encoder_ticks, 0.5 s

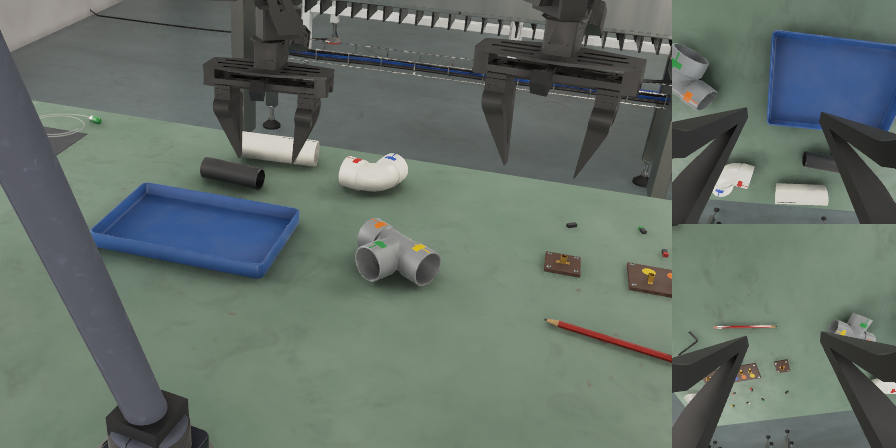R joints 40 8 82 0 93 43, 357 -217 1065, -4 -3 -100, 4 100 -3, 66. L joints 43 33 61 4 88 53, 420 113 976, -7 -3 -100, -17 98 -2, 66. Camera -373 -291 1376, 81 32 -49, 39 -92 5
2509,2139,2978,2047,3108,2537,66,2540,2422,2737,2091,3052,2652,66

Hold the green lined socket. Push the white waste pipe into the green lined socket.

2524,2237,2887,2079,3121,2612,66,2448,2466,2664,2145,3095,2776,66
